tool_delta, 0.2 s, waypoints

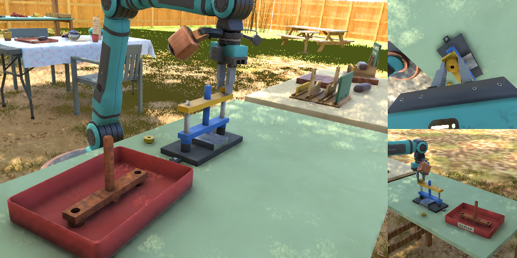R 99 215 935, 0 100 0, 55 0 -84, 28. Base. Camera 372, 2 35 94, 100 -6 0

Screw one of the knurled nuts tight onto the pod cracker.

R501500500500500571472
